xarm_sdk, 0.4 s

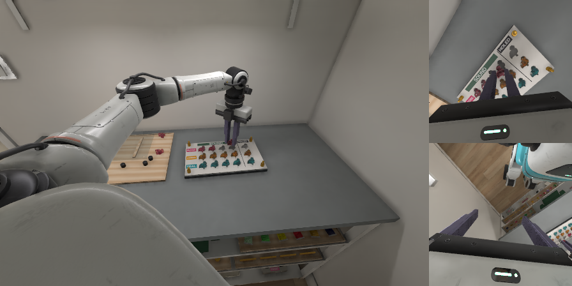R 293 -231 383, 0 0 -100, 0 100 0, 128. L 572 373 62, -1 0 -100, 15 -99 0, 23. Base. Head 43 39. Camera 133 58 486, 57 53 -63, 68 -73 0
right.set_servo_cartesian([292.6, -231.5, 383.1, -180.0, 0.1, 179.9])
right.set_gripper_position(850)
left.set_servo_cartesian([572.2, 373.5, 62.2, -180.0, 0.3, 8.5])
left.set_gripper_position(153)
base.move(0.0, 0.0, 0.0)
head.move(43.0, 39.0)

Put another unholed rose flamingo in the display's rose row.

right.set_servo_cartesian([292.5, -231.4, 383.1, -180.0, 0.1, 179.9])
left.set_servo_cartesian([581.4, 369.7, 53.2, -180.3, 0.0, 7.1])
left.set_gripper_position(0)
base.move(-0.1, 0.0, 0.0)
